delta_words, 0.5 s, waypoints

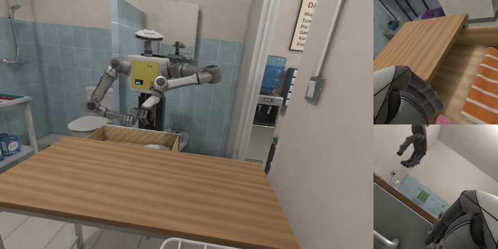R -374 553 1353, -2 64 -77, -2 -77 -64, 0, tips 17 43 134, 25 56 136, 6 55 135, -11 56 132. L -196 402 1135, 8 99 11, 62 -13 78, 34, tips 14 -25 134, 25 -76 135, 7 -76 135, -11 -77 131. Base. Camera 1322, 3 34 94, 100 -10 0

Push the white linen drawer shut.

R left 1 down 27 near 13 tipaway 0t501508497i499495498m500497499r500500500 L down 1 near 1 tipaway 0 close 1t500500500i500500500r500500500 B500500500
